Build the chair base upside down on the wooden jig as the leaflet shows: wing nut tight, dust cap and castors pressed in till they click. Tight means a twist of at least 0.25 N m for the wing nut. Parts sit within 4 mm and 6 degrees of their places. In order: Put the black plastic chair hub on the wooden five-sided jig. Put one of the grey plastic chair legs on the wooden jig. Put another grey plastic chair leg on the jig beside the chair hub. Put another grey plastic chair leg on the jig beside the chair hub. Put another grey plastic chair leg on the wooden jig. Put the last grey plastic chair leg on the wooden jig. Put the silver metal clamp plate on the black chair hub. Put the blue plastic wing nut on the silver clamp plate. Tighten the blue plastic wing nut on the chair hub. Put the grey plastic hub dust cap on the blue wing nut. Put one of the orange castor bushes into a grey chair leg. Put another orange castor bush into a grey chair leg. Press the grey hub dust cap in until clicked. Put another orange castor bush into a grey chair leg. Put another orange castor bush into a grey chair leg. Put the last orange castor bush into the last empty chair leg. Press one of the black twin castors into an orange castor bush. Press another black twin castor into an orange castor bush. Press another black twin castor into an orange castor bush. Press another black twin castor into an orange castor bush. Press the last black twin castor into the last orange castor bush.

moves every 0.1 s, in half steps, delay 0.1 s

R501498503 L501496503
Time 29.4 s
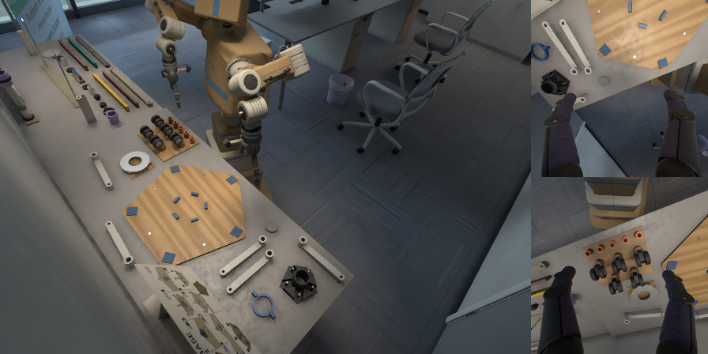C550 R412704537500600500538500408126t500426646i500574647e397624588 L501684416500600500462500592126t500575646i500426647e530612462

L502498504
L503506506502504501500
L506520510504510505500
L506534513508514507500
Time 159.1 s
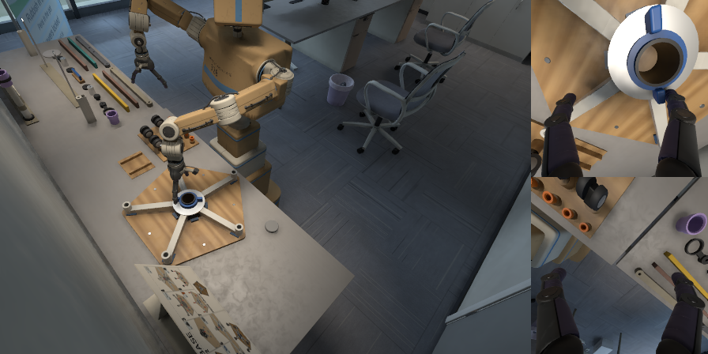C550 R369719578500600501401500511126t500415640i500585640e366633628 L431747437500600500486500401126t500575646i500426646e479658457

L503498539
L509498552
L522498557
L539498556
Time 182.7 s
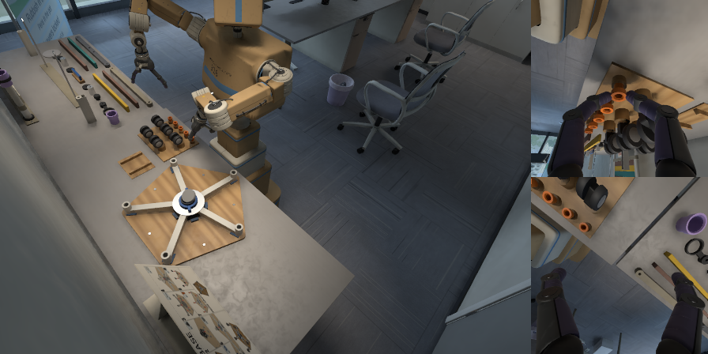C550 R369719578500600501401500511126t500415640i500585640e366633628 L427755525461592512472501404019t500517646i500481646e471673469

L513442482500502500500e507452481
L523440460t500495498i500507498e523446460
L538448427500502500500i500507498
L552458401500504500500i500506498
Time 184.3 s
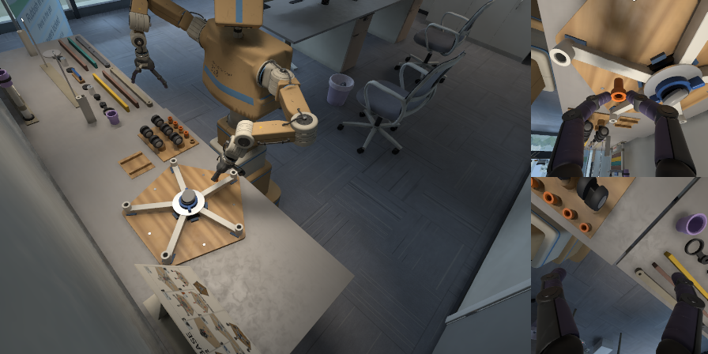C550 R369719578500600501401500511126t500415640i500585640e366633628 L470735443463591517461501408020t500517646i500481646e546658439

L561500385498506499500
L560500387498504499500e484488495
L558500386498504499500
L556504394498506499500
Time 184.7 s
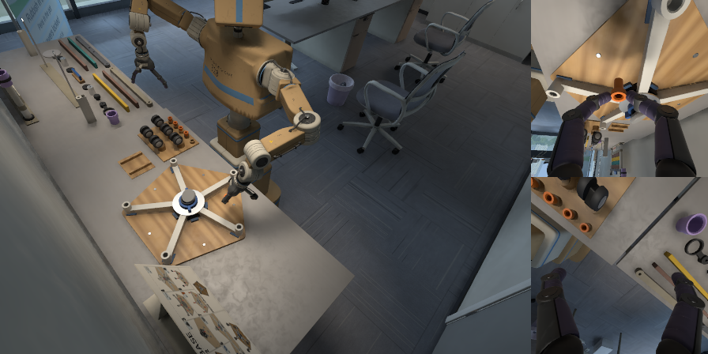C550 R369719577500600501401499511126t500415640i500585640e366633628 L483736417463591519457501410020t500517646i500481646e549657440

L550508404
L541510419498502499500
L527510446497502498500
L516508465
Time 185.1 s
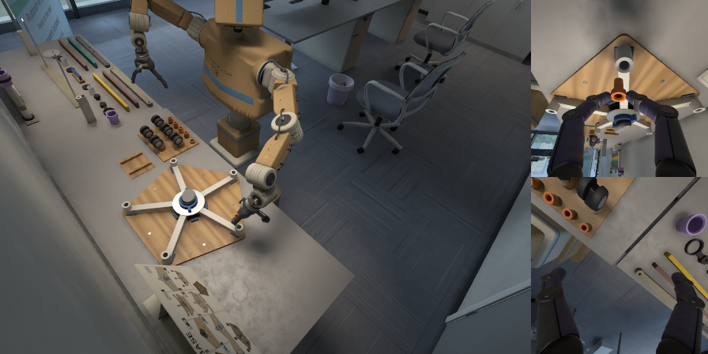C550 R369719577499600501401499511126t500415640i500585640e366633628 L493738397463591520455502411020t500517646i500481646e532657437

L507504483497502498500
hold
hold
hold
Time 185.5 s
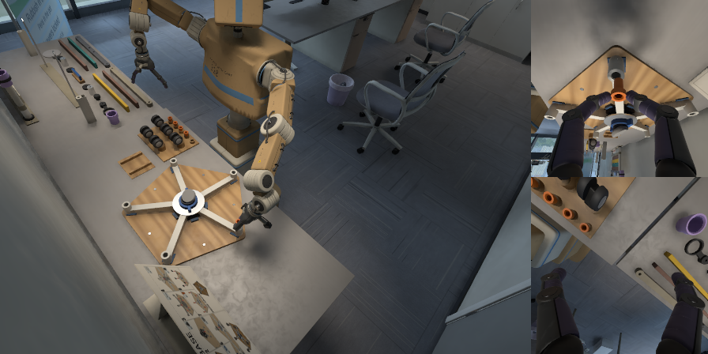C550 R369719577500600501401499511126t500415640i500585640e366633628 L495739393464591520454501411020t500517646i500481646e524660437

hold
hold
L499496506
L499496509
L499496509
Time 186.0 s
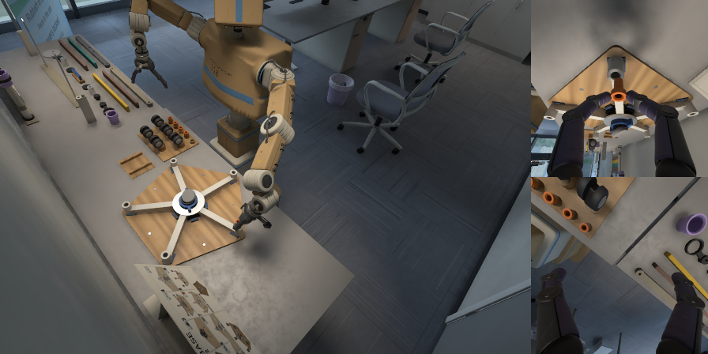C550 R369719577500600501401500511126t500415640i500585640e366633628 L494739394464591519454501411020t500517646i500481646e524660437

hold
hold
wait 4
L506500506
L510504506499498497500
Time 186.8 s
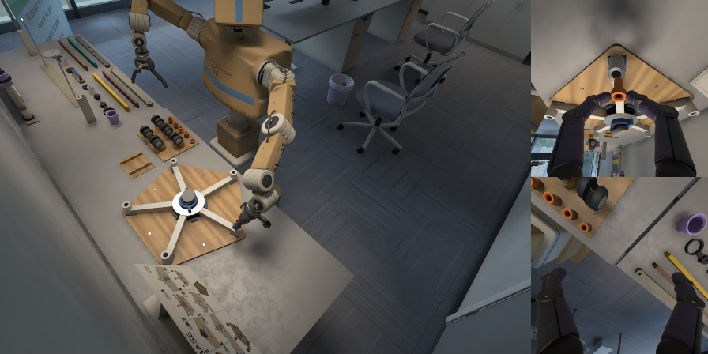C550 R369719577500600501401499511126t500415640i500585640e366633628 L494739394464591519454501411020t500517646i500481646e525660437

L508508507
L503510506500500500500
L501516505
L500520504
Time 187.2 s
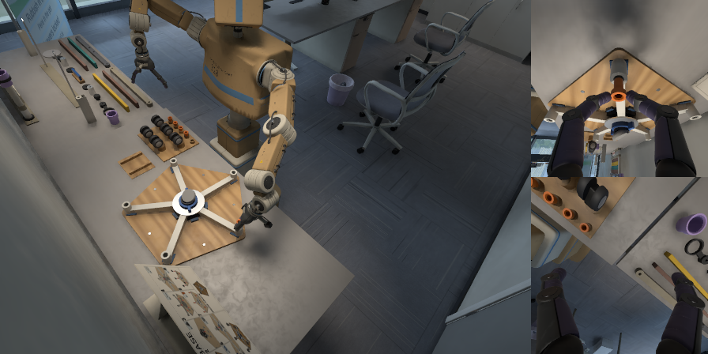C550 R369719577500600501401499511126t500415640i500585640e366633628 L496741395465592519454501411020t500517646i500481646e526661437

L501520503
L502522504
L501518503
L500512504
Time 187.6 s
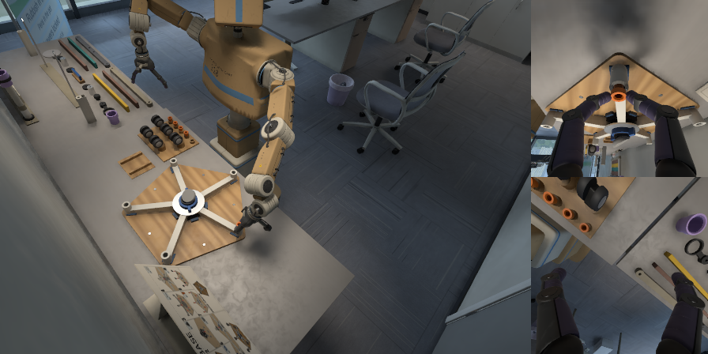C550 R369719577500600501401500511126t500415640i500585640e366633628 L496747395465592519454501411020t500517646i500481646e525664437

L500504504
L502500504
hold
Lt500495498i500505499
Lt500496498i500504499
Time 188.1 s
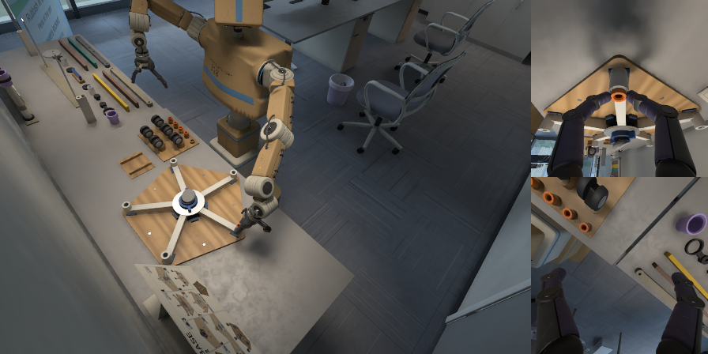C550 R369719578500600501401500511126t500415640i500585640e366633628 L495749395465592519454501411020t500517646i500481646e525666438

L502498504t500499500i500501500
L502496504t500501500i500499500
Lt500504500i500497500
Lt500505500i500495500
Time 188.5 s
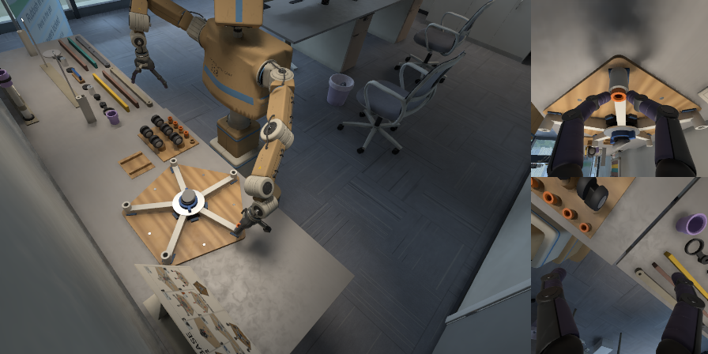C550 R369719577500600501401500511126t500415640i500585640e366633628 L496749394465592519454501411021t500518646i500480646e525666438

Lt500515500i500488500
L500496504t500511500i500492500
hold
R503498502500504500500t500508505i500491505 L500490504t500501500
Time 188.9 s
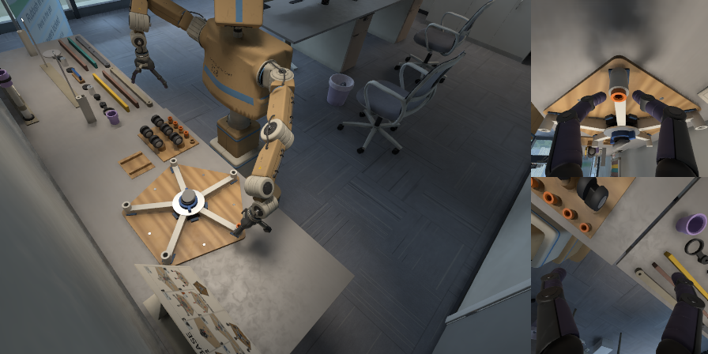C550 R369719577500600501401499511126t500415640i500585640e366633628 L496749394465592519454501411042t500530646i500471647e525666438

R510498494499516497500t500512506i500487506 L501470505
R520498486498530492500i500487506 L501442510497504501500
R532500477498550487500t500508503i500489503 L499412521493514500500
R541502471500564484500t500505501i500486501 L497396540487530499500
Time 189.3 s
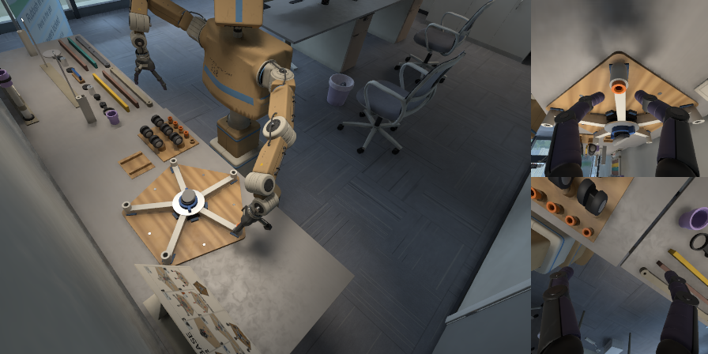C550 R371719576502600500403502523126t500425645i500574646e365633627 L496743395465592518453500412044t500531646i500470646e527661437

R546504465501574482500t500504500i500488500 L496396565479554497500
R549506464502578480500t500506500i500489500 L499410585471572494500
R549510464506578478500t500510500i500489500e495510474 L497436596469580493500e561454519
R547514463507578476500t500510500i500488500e494512471 L495458599472586493500e535464519
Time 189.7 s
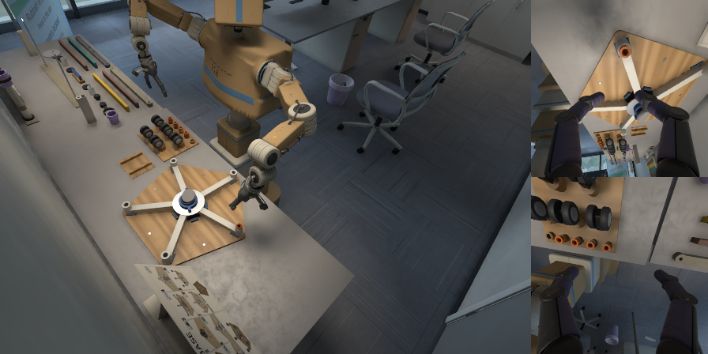C550 R381720568515599497429513570111t500432646i500560647e364634621 L495722407473595514425488435044t500531646i500470646e546647440

R548520461511578477500t500509500i500488500 L496472597476588490500e519476511
R551530461514578476500t500508500i500489500 L495482599478590490500e502470508
R550544462517576475500t500507500i500488500 L495492599481590489500e487466506
R545558466517572475500t500508500i500488500 L496496597485588486500
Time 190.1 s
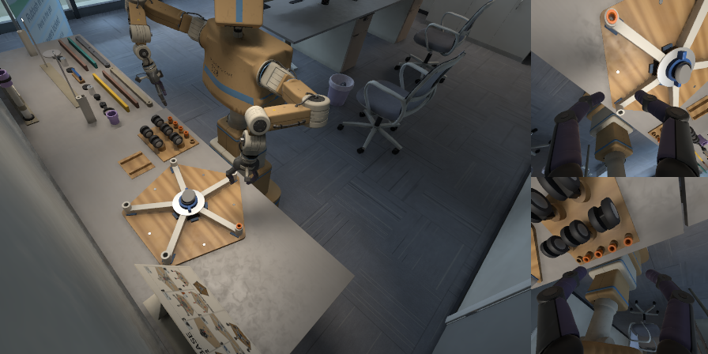C550 R392725558529596493482512598086t500444646i500546647e362638614 L494716427486599506401486497044t500531646i500470646e553640443

R532566477513552482500t500509500i500495500 L497502584489576487500
R521566484509534489500t500509500i500495500 L498508571493566489500
R510550494503518495500t500509500i500497500 L498514550496546491500
R504534500t500508500 L500516532499528495500
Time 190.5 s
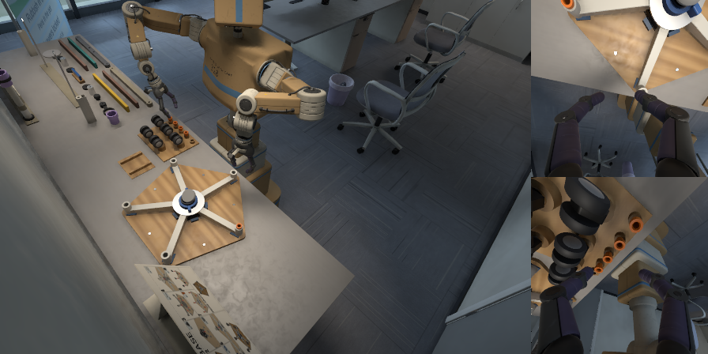C550 R400739552539592490524500597066t500454646i500537647e360649606 L494717444497600500416498553044t500531646i500470646e547635444

R502516501t500501500 L501510517501512498500
Rt500510498i500483496
Rt500505500i500499500
R501498503t500512498i500486497
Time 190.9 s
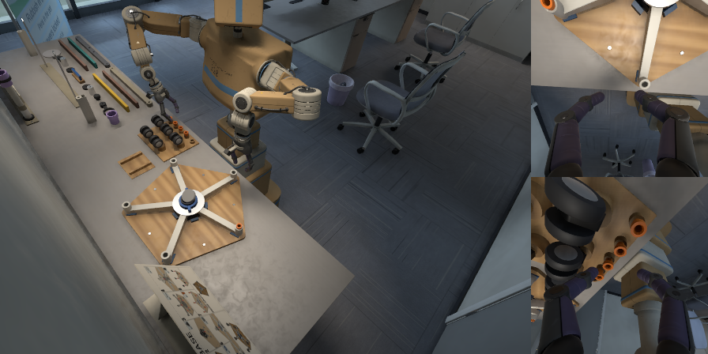C550 R401744552539591489527500596054t500461646i500532646e359653605 L494719448500600499423500564044t500531646i500470646e544635443

Rt500500501i500508502
hold
R500498504t500496501
R499498506 L500498500
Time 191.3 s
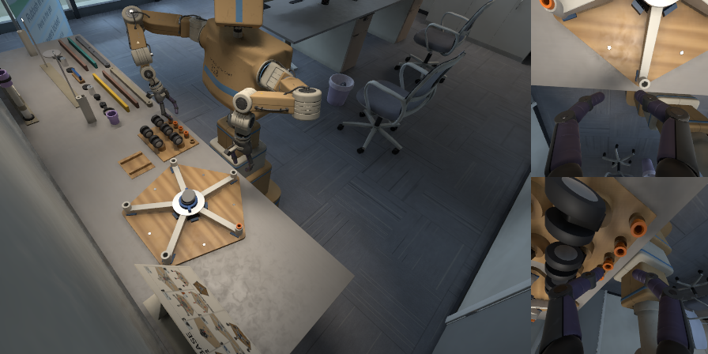C550 R400744552539592489527500596046t500467646i500529646e359653606 L494719448500600500423500564044t500531646i500470646e544635443

Ri500502500
hold
hold
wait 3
R500512500501500498500t500505500i500494500
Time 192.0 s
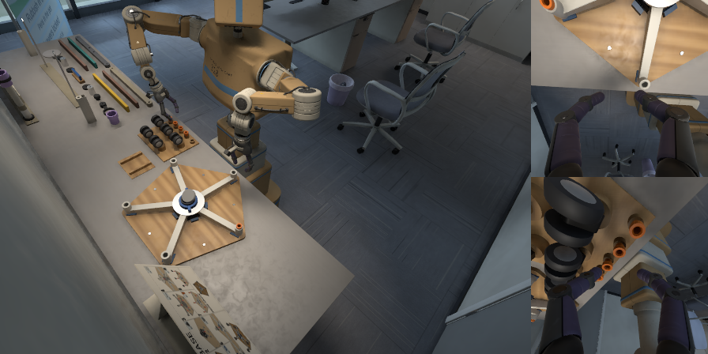C550 R400744552539592489527500596052t500466646i500534647e359653606 L493719448500600500423500564044t500531646i500470646e544635443

R498526499
R499536502t500505500
R501542503t500505500i500494500
R502538501t500505500i500494500
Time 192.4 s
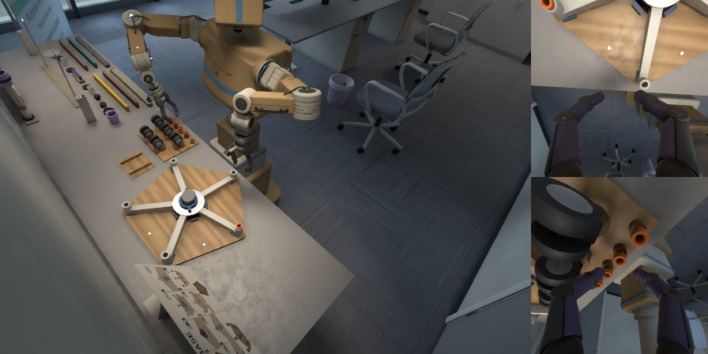C550 R400751552540591490526499596042t500471646i500529647e359656604 L493719448500600500423500564044t500531646i500470646e544635443

R501528503t500505500i500494500
R501514503t500505500i500494500
Rt500505500i500494500
Rt500505500i500494500
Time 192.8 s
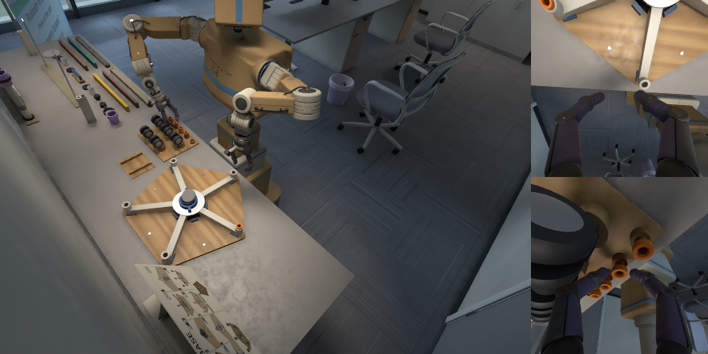C550 R400756552540591490526499596030t500476646i500523647e359660603 L493719448500600500423500564044t500531646i500470646e544635443

R499498502498502499500t500505500i500494500
Rt500505500i500494500
R502498501t500502499i500496498
R502494501t500505498i500491496
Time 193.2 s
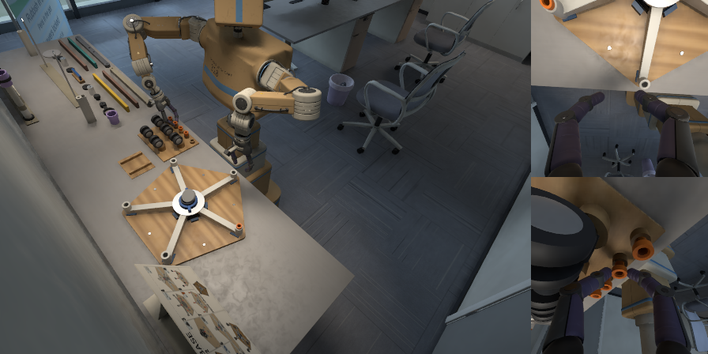C550 R400756552540591489527500596021t500481647i500518648e359661604 L493719448500600500423500564044t500531646i500470646e544635443

R501478503t500507497i500488495
R502456501t500507497i500490496e498468503
R502428492502502501500t500506498i500491497
R505412480502506501500
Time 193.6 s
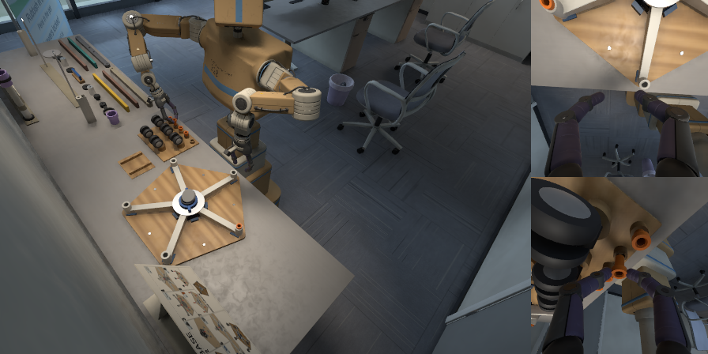C550 R400750552540591489528500596019t500481646i500517646e359657605 L493719448500600500423500564044t500531646i500470646e544635443

R512410452501516503500i500492498
R519418421502526504500
R522438399503534502500t500505499
R525456387502538501500
